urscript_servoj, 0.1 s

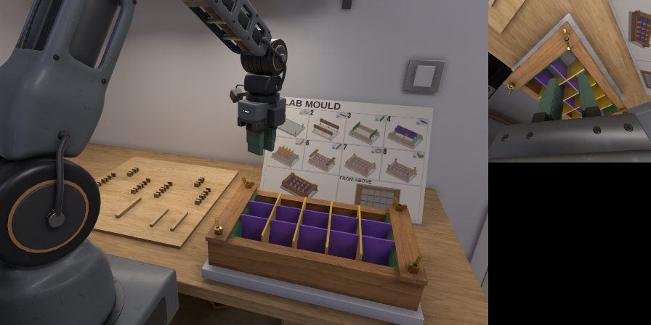R joints 20 23 101 0 56 -82, 488 -156 213, 1 0 -100, 88 -47 1, 26. Torso joints 578. Base. Camera -173 -314 463, 88 26 -39, 29 -96 1
servoj([0.3513, 0.3969, 1.7595, 0.0067, 0.9794, -1.4356])
rq_move(185)
set_torso([0.578])
set_base([0.000, 0.000, 0.0000])

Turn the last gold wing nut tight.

servoj([0.3988, 0.3440, 1.7328, -0.0027, 1.0598, -1.4785])
rq_move(92)
set_base([0.000, 0.000, -0.0001])
